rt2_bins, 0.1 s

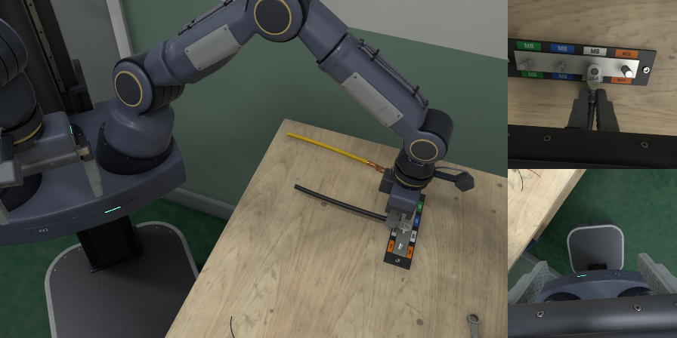R 377 3 303, 0 0 -100, 0 -100 0, 110. L 436 564 39, -1 -5 -100, 70 -71 3, 9. Camera 842 101 796, -62 26 -74, 39 92 0

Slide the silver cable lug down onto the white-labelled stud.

0 128 128 128 128 128 128 0 128 128 127 125 127 128 255
